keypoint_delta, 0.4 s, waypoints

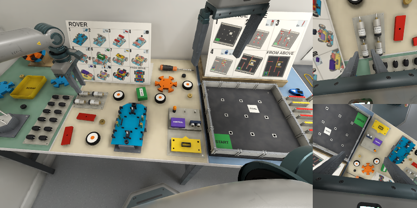R 175 263 368, -1 100 -1, -96 -1 -27, 128. L -378 525 497, -1 100 -1, -8 -1 -100, 40. Base. Camera 587, -1 80 60, 100 1 0

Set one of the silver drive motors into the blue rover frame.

R487497497503498500504502500 L490502497502500500502500500 B500500499
